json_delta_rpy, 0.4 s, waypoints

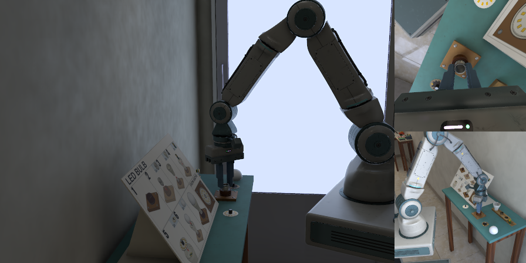R 458 130 807, -1 0 -100, 50 86 0, 22. Camera -216 1297 1276, 54 -81 -22, -84 -55 -3

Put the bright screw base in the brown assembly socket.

{"arm": {"position": {"x": -1.0, "y": 0.4, "z": -0.2}, "rotation": {"roll": -0.6, "pitch": -0.2, "yaw": -52.7}, "grip": 0.11}}
